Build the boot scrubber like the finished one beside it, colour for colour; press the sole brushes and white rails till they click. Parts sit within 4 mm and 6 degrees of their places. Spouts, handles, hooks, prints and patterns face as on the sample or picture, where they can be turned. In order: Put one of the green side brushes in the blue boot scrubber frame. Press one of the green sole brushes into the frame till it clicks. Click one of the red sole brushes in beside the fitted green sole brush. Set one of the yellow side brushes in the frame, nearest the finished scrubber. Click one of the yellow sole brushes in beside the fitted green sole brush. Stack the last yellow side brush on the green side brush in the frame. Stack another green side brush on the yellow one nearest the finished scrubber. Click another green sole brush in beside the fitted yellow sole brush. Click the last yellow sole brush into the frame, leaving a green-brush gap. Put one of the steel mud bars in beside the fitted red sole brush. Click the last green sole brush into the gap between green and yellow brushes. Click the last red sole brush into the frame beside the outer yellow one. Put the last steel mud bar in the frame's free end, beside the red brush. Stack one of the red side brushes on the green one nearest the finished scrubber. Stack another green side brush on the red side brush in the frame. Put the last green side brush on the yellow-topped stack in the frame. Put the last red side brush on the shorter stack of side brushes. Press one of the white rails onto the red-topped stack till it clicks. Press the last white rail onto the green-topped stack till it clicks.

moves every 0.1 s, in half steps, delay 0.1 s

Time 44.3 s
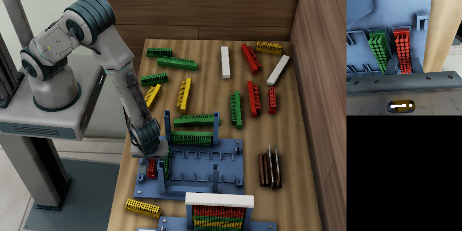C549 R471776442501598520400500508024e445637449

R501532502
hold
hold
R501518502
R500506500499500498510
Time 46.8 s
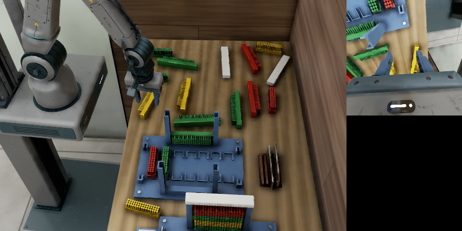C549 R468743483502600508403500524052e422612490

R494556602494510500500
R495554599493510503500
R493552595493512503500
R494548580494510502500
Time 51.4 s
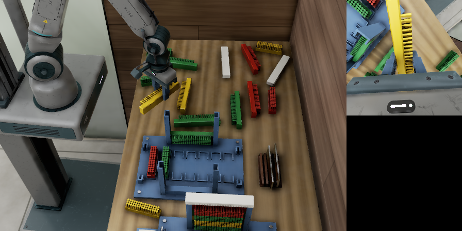C549 R481740485500600501432500573033e428614497

R542464405498536501500
R544486400498540501500
R544500396498542501500
R544504396499540498500
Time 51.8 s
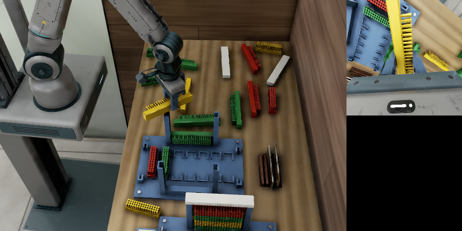C549 R490734462499600500458500591033e433616491

R542504397499540498500
R542502397500540500500
R544502400500540500500
R541504404499538498500
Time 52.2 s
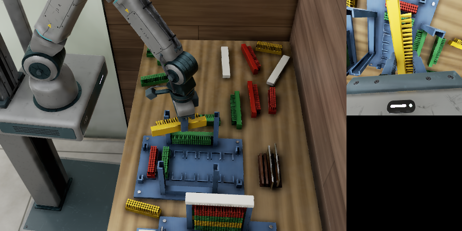C549 R499734441499600501485499599033e444623485

R535504417497532499500
R528504430498526501500
R522506452500520500500
R514508466500514500500
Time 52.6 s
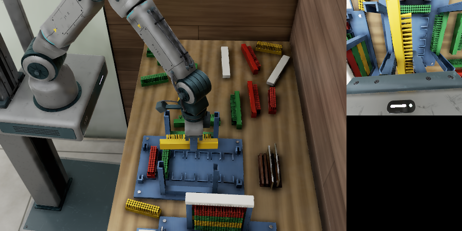C549 R505734426499600500505500600033e452630479

R508506482
R504502494499502498500
hold
hold
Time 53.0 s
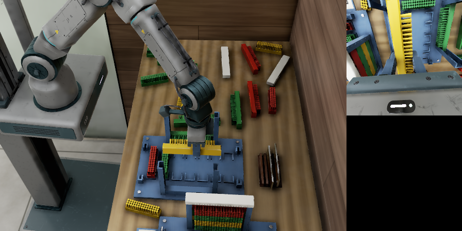C549 R506735424500600500508500600033e453631478

R493506477
R487508458
R485510452
R488510464
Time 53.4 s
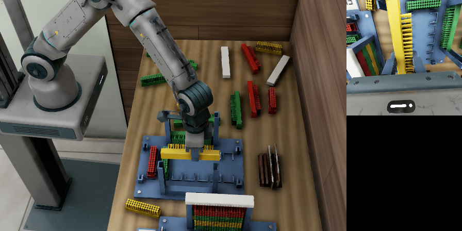C549 R504736417500600500508500600033e454633474

R492514481e500504483
R497516493e500504489
R499516498e502504495
R500516500e503504497
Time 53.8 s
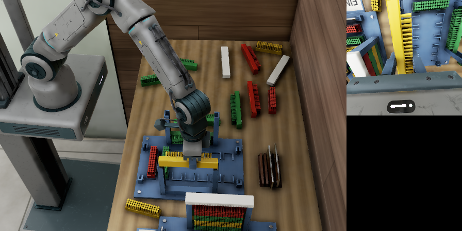C549 R503738415500600500508500600033e454634471

R500516500
R500516500
hold
hold
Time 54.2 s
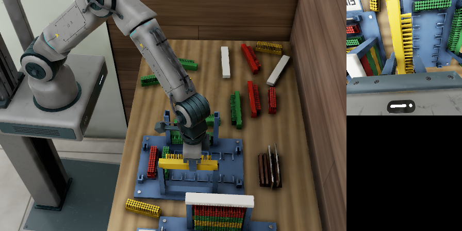C549 R503741415500600500508500600033e455635471

hold
hold
R500518500
R500536500
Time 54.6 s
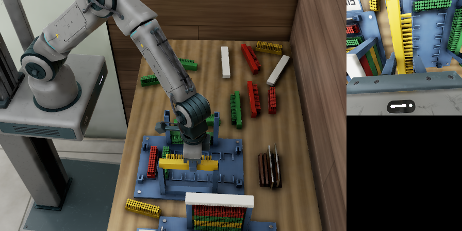C549 R503742415500600500508500600033e455635471

R500558500
R500568500
R500578500
R500582500
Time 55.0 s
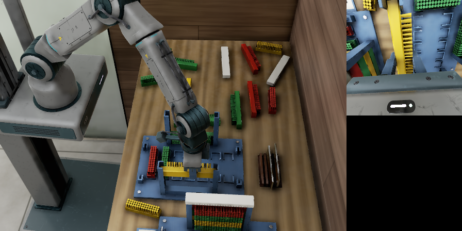C549 R503755415500600500508500600033e460641468

R500576500
R500564500
R499550498
R500538500
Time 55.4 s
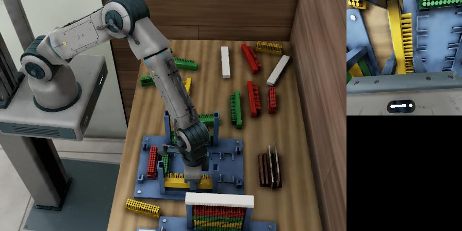C549 R503768415500600500508500600033e465649465

R500524500
R500512500500500500510
R500506500
hold
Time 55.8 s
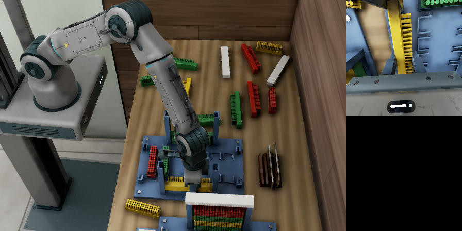C549 R503771415500600500508500600043e466651464

hold
hold
hold
hold
R500482500
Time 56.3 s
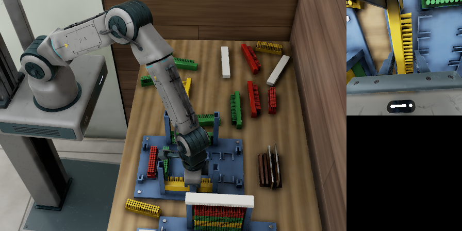C549 R503771415500600500508500600043e466651464

R497462499
R492436497
R483424496499502498500
R469414489500506496500
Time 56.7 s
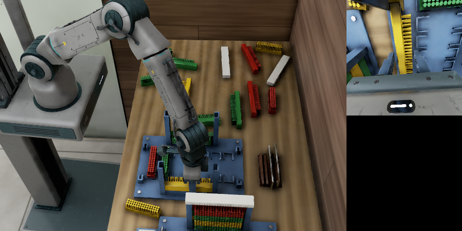C549 R502762414500600500508500600043e461643467

R456414481500508494500
R445414475500510494500
R441418477499510492500
R433432473498510490500e424440499
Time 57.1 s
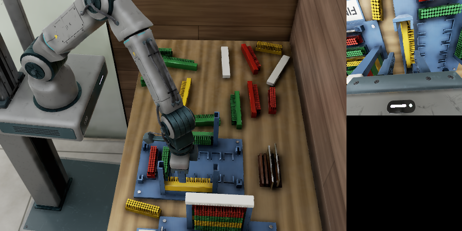C549 R493744411505600499515500599043e449630469

R422452467497512488500
R413480462497514488500
R412508464499514487500
R430546470498512490500
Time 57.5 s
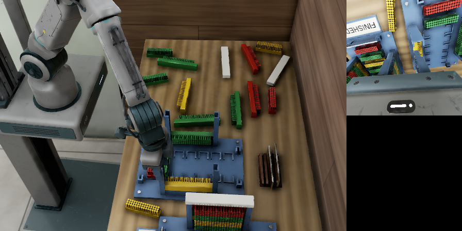C549 R476735404514599496523500597043e435622465

R450578477500508494500
R471598486498506496500
R479598491
R485586495499502498500
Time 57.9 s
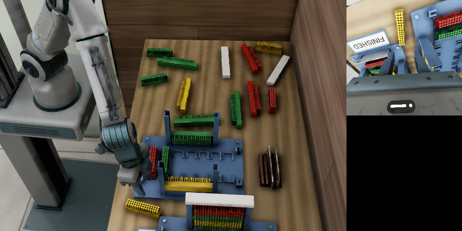C549 R467751400518598495529500596043e436628454

R490572497499502498500
R495554498
R495538498
R497520499
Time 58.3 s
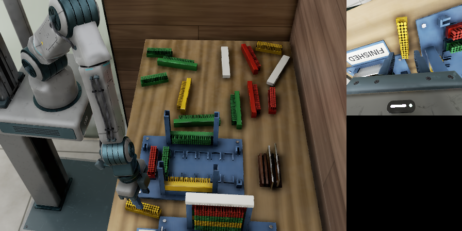C549 R465764400519598494530500595043e438633446

hold
hold
hold
R498510501
